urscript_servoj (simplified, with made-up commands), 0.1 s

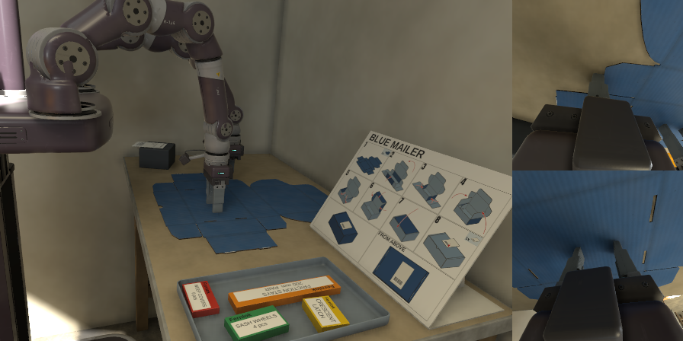R joints -22 52 27 87 0 14 21, 417 -45 815, 0 0 -100, 0 -100 0, 57. L joints 1 67 15 66 0 31 -2, 538 201 812, 0 0 -100, -1 -100 0, 0. Torso joints 777. Base. Camera 119 -1038 1235, 37 88 -29, 93 -37 8
right: servoj([-0.3801, 0.9155, 0.4685, 1.5207, 0.0078, 0.2388, 0.3724])
right: rq_move(100)
left: servoj([0.0247, 1.1736, 0.2655, 1.1562, -0.0013, 0.5447, -0.0306])
left: rq_move(255)
set_torso([0.777])
set_base([0.000, 0.000, 0.0000])

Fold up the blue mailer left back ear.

right: servoj([-0.3768, 0.9435, 0.4708, 1.5011, 0.0183, 0.2301, 0.3588])
left: servoj([0.0156, 1.1663, 0.2645, 1.1594, 0.0033, 0.5494, -0.0247])
left: rq_move(254)
